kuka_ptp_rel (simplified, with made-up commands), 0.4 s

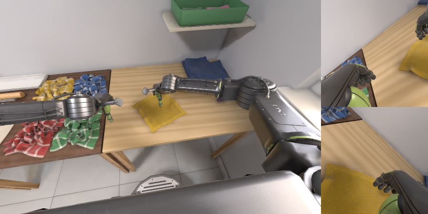R joints 71 26 -94 86 43 -56 64, 563 -59 865, -4 3 -100, 98 19 -3, 80, tips 15 -1 124, 21 94 125, 4 95 125, -12 95 121, -27 95 107. L joints 92 52 -112 127 36 -68 94, 453 170 952, 6 -3 -100, -100 -3 -6, 81, tips 15 1 125, 21 -94 125, 4 -94 125, -12 -95 121, -27 -94 107. Torso joints 472. Base. Head -8 54. Camera 97 -9 1431, 58 -8 -81, -14 -99 0

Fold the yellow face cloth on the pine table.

R: PTP_REL {A1 0.28, A2 6.16, A3 -0.27, A4 0.59, A5 4.31, A6 8.10, A7 -10.34}
L: PTP_REL {A1 -4.85, A2 -12.63, A3 0.78, A4 -8.26, A5 -0.98, A6 -6.05, A7 10.48}
SET_torso({t1 -1.4})
